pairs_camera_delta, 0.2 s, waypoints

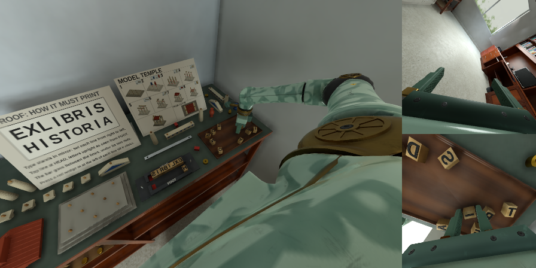R 204 -29 735, 1 64 77, 31 -73 60, 32. L -239 770 348, 29 88 -39, -66 -11 -75, 110. Base. Head -38 51. Camera 1381, 0 -63 -78

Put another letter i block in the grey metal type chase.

R: position x=+0 y=+0 z=+0 rotation rx=+0.2 ry=+0.0 rz=-0.2 | L: position x=+0 y=+0 z=+0 | base forward=+0 left=+1 turn_left=+0.0 | head pan=+0.9 tilt=+0.5
